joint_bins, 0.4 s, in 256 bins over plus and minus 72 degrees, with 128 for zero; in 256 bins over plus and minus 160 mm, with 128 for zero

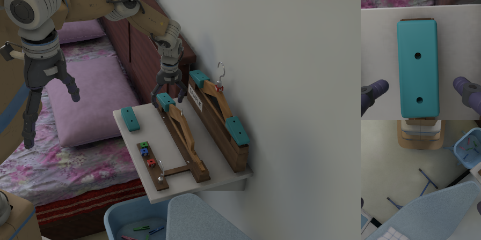R joints 153 -13 -108 80 -65 66 97, 284 12 537, 0 0 -100, 0 100 0, 126, tips 0 -74 146, 0 74 147. L joints 63 71 -121 48 -37 26 -52, 225 691 66, 0 0 -100, 71 71 0, 74, tips 0 45 146, 0 -45 147. Torso joints 710. Base. Camera 742 -504 1108, -27 70 -65, 92 40 4

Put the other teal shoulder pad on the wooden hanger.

128 128 128 128 128 128 128 255 128 128 128 128 128 128 148 153 132 166 110 104 123 149 128 128 128 128 128 128 128 128 128 128
